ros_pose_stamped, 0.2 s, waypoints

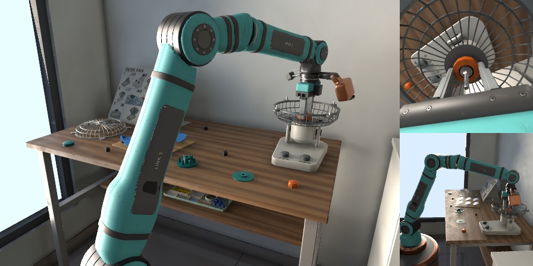R 639 -527 152, 0 0 -100, 84 -54 0, 47. Base. Camera -497 -293 441, 94 14 -32, 14 -99 0
pose: {position: {x: 0.6386, y: -0.5275, z: 0.1518}, orientation: {x: 0.876, y: 0.482, z: 0.001, w: 0.002}}
gripper: {position: 0.0472}
base: {forward: 0.0000, left: 0.0000, turn_left: 0.000}

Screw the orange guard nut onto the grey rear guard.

pose: {position: {x: 0.6383, y: -0.5270, z: 0.1514}, orientation: {x: 0.985, y: 0.175, z: 0.001, w: -0.002}}
gripper: {position: 0.0371}
base: {forward: 0.0002, left: 0.0002, turn_left: 0.000}
